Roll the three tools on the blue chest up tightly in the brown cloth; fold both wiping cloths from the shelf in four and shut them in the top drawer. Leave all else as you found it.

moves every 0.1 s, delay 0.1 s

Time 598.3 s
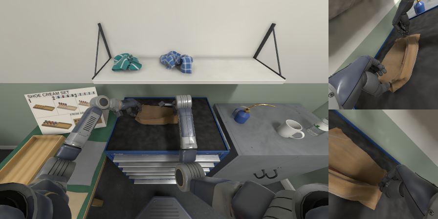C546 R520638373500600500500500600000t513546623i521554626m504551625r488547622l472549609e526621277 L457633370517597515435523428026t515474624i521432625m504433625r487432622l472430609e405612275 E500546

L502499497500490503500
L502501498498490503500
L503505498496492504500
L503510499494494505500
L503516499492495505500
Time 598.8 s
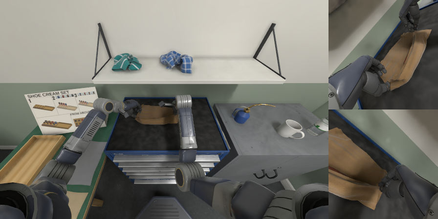C546 R520638373500600500500500600000t513546623i521554626m504551625r488547622l472549609e526621277 L457634369509599514447516417026t515474624i521432625m504433625r487432622l472430609e405612276 E500546

L502516499493497505500
L501508498
hold
hold
hold
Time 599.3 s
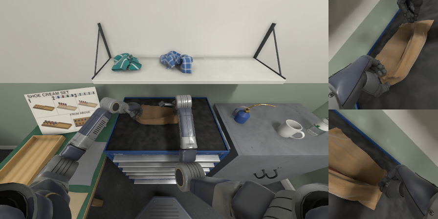C546 R520638373500600500500500600000t513546623i521554626m504551625r488547622l472549609e526621277 L457640369503600506450507414026t515474624i521432625m504433625r487432622l472430609e406611278 E500546

hold
hold
L502499500
hold
hold
L501499499500499500500
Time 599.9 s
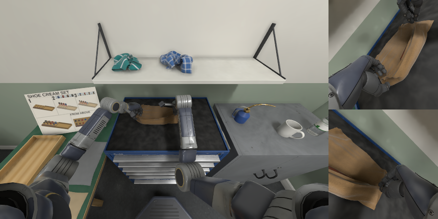C546 R520638373500600500500500600000t513546623i521554626m504551625r488547622l472549609e526621277 L458640369503600506450507414026t515474624i521432625m504433625r487432622l472430609e406611278 E500546

hold
Lt500498500i500504500m500503500r500503500l500503500
L501500499t500496500i500505500m500504500r500505500l500505500
L501501499i500506500m500504501r500505500l500505500
L501501499t500497501i500506500m500504501r500505500l500505500
